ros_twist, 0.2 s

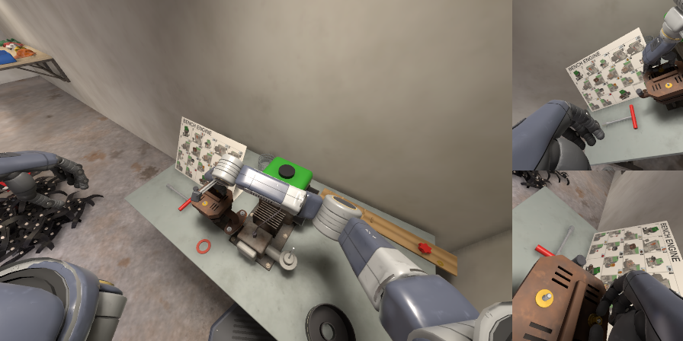R 495 182 185, 10 -9 -99, 65 76 0, 4, tips 17 33 105, 18 60 108, 7 43 69, -9 40 62, -21 39 55. L 297 435 413, 0 -1 -100, -99 17 0, 35, tips 15 -22 124, 21 -72 126, 4 -72 125, -13 -73 121, -28 -74 110. Base. Head 5 47. Camera 112 9 722, 68 5 -73, 8 -100 0

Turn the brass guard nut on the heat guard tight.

right_twist: {linear: {x: 0.001, y: 0.004, z: -0.002}, angular: {x: -0.02, y: -0.01, z: 1.79}}
right_gripper: {position: 0.000}
right_thumb: {thumb_x: 0.000, thumb_y: 0.023, thumb_z: 0.005}
right_index: {index_x: 0.002, index_y: -0.024, index_z: 0.000}
right_middle: {middle_x: -0.005, middle_y: 0.000, middle_z: 0.023}
right_ring: {ring_x: 0.000, ring_y: 0.000, ring_z: 0.024}
right_little: {little_x: -0.001, little_y: 0.000, little_z: 0.019}
left_twist: {linear: {x: 0.001, y: -0.002, z: 0.001}, angular: {x: 0.00, y: 0.00, z: 0.00}}
left_gripper: {position: 0.035}
left_thumb: {thumb_x: 0.000, thumb_y: 0.000, thumb_z: 0.000}
left_index: {index_x: 0.000, index_y: 0.000, index_z: 0.000}
left_middle: {middle_x: 0.000, middle_y: 0.000, middle_z: 0.000}
left_ring: {ring_x: 0.000, ring_y: 0.000, ring_z: 0.000}
left_little: {little_x: 0.000, little_y: 0.000, little_z: 0.000}
cmd_vel: {linear: {x: 0.000, y: 0.000}, angular: {z: 0.00}}
head: {pan: 0.00, tilt: 0.00}
